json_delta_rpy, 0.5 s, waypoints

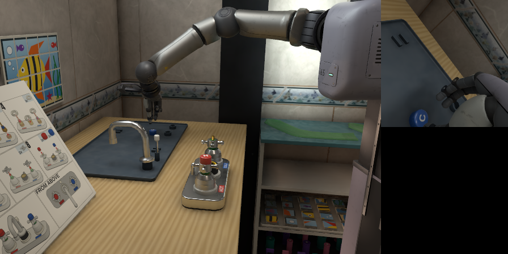R 531 -419 61, -1 0 -100, -26 -97 0, 33, tips 12 16 104, 20 62 105, 5 62 105, -8 34 55. Base. Camera 544 784 396, -12 -95 -29, -99 12 1

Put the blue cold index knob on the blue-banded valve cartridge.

{"arm": {"position": {"x": -0.5, "y": 0.3, "z": -40.8}, "rotation": {"roll": -0.1, "pitch": -0.2, "yaw": 0.1}, "thumb": {"thumb_x": 0.0, "thumb_y": 0.2, "thumb_z": 0.1}, "index": {"index_x": -0.7, "index_y": 0.4, "index_z": 0.0}, "middle": {"middle_x": 0.0, "middle_y": -0.4, "middle_z": 0.0}, "ring": {"ring_x": 0.0, "ring_y": -0.2, "ring_z": 0.2}}, "base": {"forward": 0.1, "left": 0.0, "turn_left": 0.0}}
